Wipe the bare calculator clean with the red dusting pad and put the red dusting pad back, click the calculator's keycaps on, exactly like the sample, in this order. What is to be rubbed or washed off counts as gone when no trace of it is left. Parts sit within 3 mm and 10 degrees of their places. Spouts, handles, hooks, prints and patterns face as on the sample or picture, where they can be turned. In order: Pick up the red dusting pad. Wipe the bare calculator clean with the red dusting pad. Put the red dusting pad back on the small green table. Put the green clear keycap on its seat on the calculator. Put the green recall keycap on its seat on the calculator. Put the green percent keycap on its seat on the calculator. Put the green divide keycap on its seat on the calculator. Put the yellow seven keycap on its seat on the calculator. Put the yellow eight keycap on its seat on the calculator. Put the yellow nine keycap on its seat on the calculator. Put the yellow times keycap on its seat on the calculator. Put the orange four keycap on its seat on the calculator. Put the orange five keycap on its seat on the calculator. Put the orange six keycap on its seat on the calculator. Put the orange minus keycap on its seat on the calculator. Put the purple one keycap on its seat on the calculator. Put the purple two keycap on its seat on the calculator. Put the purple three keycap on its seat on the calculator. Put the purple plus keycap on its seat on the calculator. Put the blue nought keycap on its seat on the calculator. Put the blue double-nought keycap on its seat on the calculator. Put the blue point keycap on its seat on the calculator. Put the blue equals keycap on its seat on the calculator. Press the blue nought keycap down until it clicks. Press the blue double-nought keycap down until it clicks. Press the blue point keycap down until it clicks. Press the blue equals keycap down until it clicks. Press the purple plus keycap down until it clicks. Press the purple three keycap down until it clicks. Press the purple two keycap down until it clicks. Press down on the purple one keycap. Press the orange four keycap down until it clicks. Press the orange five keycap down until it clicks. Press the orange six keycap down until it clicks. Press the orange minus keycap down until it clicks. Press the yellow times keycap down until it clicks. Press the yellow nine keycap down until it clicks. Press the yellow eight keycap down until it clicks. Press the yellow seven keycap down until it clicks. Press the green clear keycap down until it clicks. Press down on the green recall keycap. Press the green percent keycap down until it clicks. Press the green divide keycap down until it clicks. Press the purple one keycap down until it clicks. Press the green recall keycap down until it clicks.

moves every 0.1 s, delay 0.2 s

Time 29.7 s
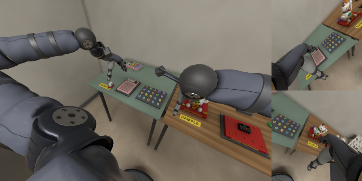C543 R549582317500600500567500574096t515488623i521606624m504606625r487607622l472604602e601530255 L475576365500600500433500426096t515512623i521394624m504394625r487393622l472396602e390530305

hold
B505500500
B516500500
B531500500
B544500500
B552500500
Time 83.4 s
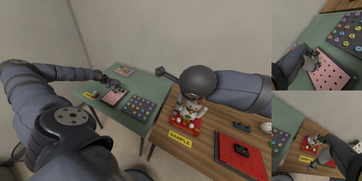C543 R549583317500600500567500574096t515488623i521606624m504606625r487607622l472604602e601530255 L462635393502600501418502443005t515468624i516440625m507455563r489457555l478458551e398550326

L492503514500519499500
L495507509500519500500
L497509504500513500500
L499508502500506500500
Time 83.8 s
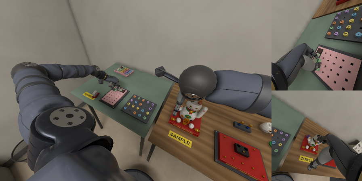C543 R549583317500600500567500574096t515488623i521606624m504606625r487607622l472604602e601530255 L458636399503600501406503467005t515468624i516440625m507455563r489457555l478458551e403555331

L499505500
L500502499
hold
hold
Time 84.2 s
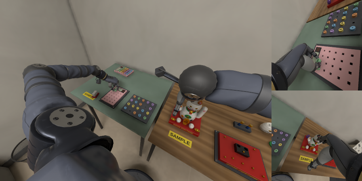C543 R549583317500600500567500574096t515488623i521606624m504606625r487607622l472604602e601530255 L457639400503600501403503476005t515468624i516440625m507455563r489457555l478458551e405557332

hold
L500500500
L501501500
L501504500
L500505500
L500503500
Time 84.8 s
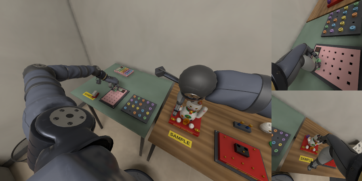C543 R549583317500600500567500574096t515488623i521606624m504606625r487607622l472604602e601530255 L458640400503600501403503475005t515468624i516440625m507455563r489457555l478458551e405557333

L500501499
hold
hold
L500501500t502490498i502511497
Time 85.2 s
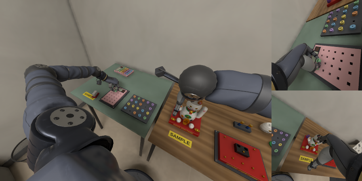C543 R549583317500600500567500574096t515488623i521606624m504606625r487607622l472604602e601530255 L458641400503600501403503475005t515468624i516440625m507455563r489457555l478458551e405557333

L500502500t501497499i501504499
Lt500501500i500499500
L500499500t500502500i500498500
L500495500t500503500i499497500
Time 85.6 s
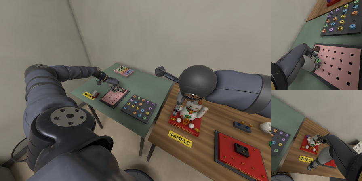C543 R549583317500600500567500574096t515488623i521606624m504606625r487607622l472604602e601530255 L457642400503600501403503475006t515468624i516440626m507455563r489457555l478458551e405558333

L502490499i499497500
L509489496
L518490493i500497500m500501505r500502504l501502503
L531494488m500501504l500501503
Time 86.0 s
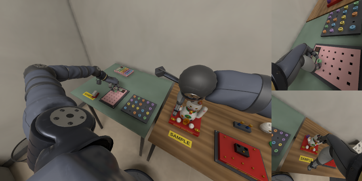C543 R549583317500600500567500574096t515488623i521606624m504606625r487607622l472604602e601530255 L458639400503600501403503475011t515471624i515436626m507455563r489457555l478458551e404557332

L543498483t500501500m500501508r500502507l501502506
L548499481500501500500m500500505r500500504l500501503
L548499482r500500503l500500502
L548500482m500500502r500500502l500500502
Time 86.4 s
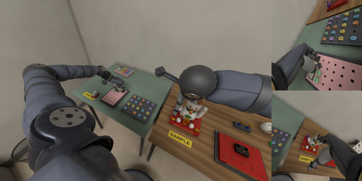C543 R549583317500600500567500574096t515488623i521606624m504606625r487607622l472604602e601530255 L473637394503600501403503476012t515472624i515433626m507456569r490459561l478460555e406557333

L548499482m500500502r500500502
L545499482r500500502
L540500484m500500502r500500502l501500501
L530504488l501500501
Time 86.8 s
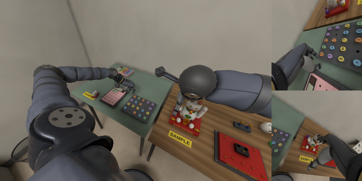C543 R549583317500600500567500574096t515488623i521606624m504606625r487607622l472604602e601530255 L495637386503600501403503476012t515472624i515433626m507456572r490459564l478460558e412562338

L520508492m500500502
L510511496r500501501
L503511498e505502503
L500510499e503500502
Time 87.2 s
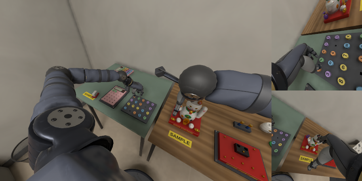C543 R549583317500600500567500574096t515488623i521606624m504606625r487607622l472604602e601530255 L506639382503600501403503476012t515472624i515433626m507456574r490459565l479460559e417565341

L500508500e503501502
L500505500
hold
hold
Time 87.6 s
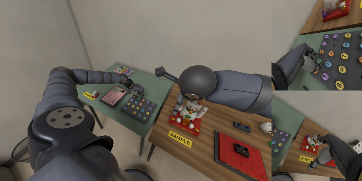C543 R549583317500600500567500574096t515488623i521606624m504606625r487607622l472604602e601530255 L507643381503600500403503476012t515472624i515433626m507456574r490460566l479460559e418565342

hold
Lt500496501i500506500
L499500500500499500500
Lt500496500i500506499
Lt500494500i501507500
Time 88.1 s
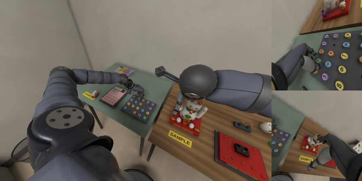C543 R549583317500600500567500574096t515488623i521606624m504606625r487607622l472604602e601530255 L507643381503600501403503476008t515470625i515437626m507456574r490460566l479460559e418565342

Lt500496499i500504499
Lt501491497i502509497m500500498r500500498l500500499
L500496500t501486495i502514494m500500497r500500497l500500497
L500491500t502485495i503515495l501500497
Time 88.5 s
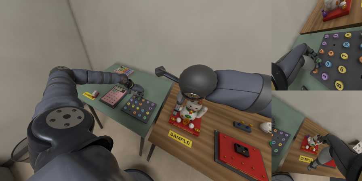C543 R549583317500600500567500574096t515488623i521606624m504606625r487607622l472604602e601530255 L507643381503600501403503475006t515469625i515439626m507456574r490460566l479460559e417565342

L500487500m500500497r500500497
L499486500m500500497r500500497l501499498
L491486503m500500497l501499498
L480488507m500500497r500500497l500500498
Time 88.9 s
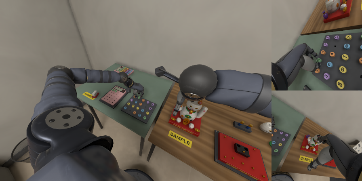C543 R549583317500600500567500574096t515488623i521606624m504606625r487607622l472604602e601530255 L506638382503600501403503475004t515468624i517440626m507456570r490460562l479460556e416563341

L469493511m500500497r500499497l500500498
L462498513
L459500514m500500497r500499497l500499498
L459500515
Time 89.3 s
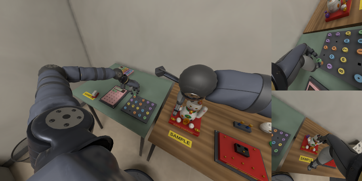C543 R549583317500600500567500574096t515488623i521606624m504606625r487607622l472604602e601530255 L494635386503600501403503475004t515468624i517440626m507456567r490459559l479460553e410560337

L459500515m500500497r500499498l500499498
L459500514
L461500513
L465501512m500499499r500498499
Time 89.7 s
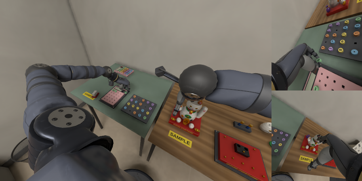C543 R549583317500600500567500574096t515488623i521606624m504606625r487607622l472604602e601530255 L476635392503600501403503475004t515468624i517440626m507456564r490459557l478459551e405556332

L475504509
L484508506
L492510503
L497508501
